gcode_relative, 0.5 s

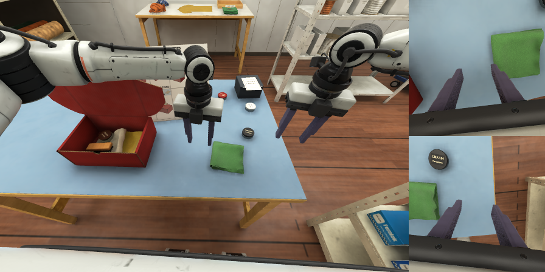R 462 -254 127, 0 0 -100, -22 -97 -1, 62. L 464 36 84, 0 0 -100, -12 -99 0, 58. Base. Head 3 50. Camera 147 4 491, 64 3 -77, 5 -100 0

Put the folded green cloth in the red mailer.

T1 G91 G1 X0.1 Y-0.5 Z0.1
T2 G91 G1 X-1.9 Y-16.5 Z-9.0 A-1.3 B0.1 C-0.1 S58.0
